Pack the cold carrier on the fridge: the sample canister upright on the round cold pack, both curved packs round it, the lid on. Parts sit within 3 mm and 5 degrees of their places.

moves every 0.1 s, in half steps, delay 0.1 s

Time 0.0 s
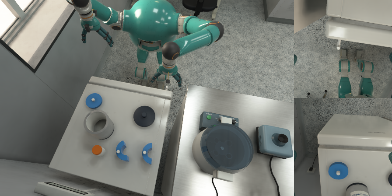C563 R428656411500600500599500486126t500425646i512574647m488574647e396631470 L519684365500600499401500513126t500575645i512426647m488426647e576644410

hold
L502500513
L501500532
L503498558
L504498580
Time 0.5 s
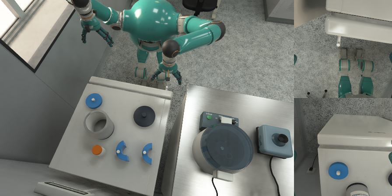C563 R428656411500600500599500486126t500425646i512574647m488574647e396631470 L519684369500600499401500513126t500575645i512426647m488426647e578643411

L506500580
L505502565
L501500540
hold
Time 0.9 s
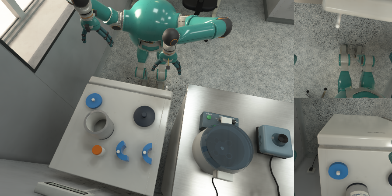C563 R428656411500600500599500486126t500425646i512574647m488574647e396631470 L520684385499600499401500514126t500575645i512426647m488426647e586642415

L499500502
hold
hold
R500496500 L500496500e500506494
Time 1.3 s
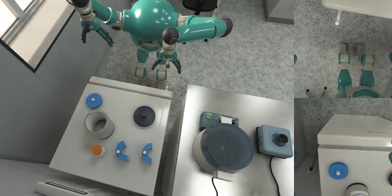C563 R428656411500600500599500486126t500425646i512574647m488574647e396631470 L520684385500600499401500513126t500575645i512426647m488426647e587642415

R499486502e499488502 L500486500e500510487
R501472503e499476502 L500472500e499504485
R501460503e502466501 L499460502e496492486
R499450502e503462497 L499450502498500499500e493484489
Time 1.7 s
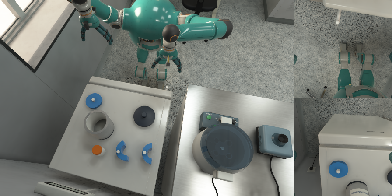C563 R428652411500600500599500486126t500425646i512574647m488574647e397628470 L520679386500600499401500513126t500575645i512426647m488426647e586643413

R500444500498500499500e506462496 L500444500e493480491
R500450500e504464495 L500450500e494476494
R500456500e501466496 L500456500e495474496
R499458502e501464498 L500458500e496472499
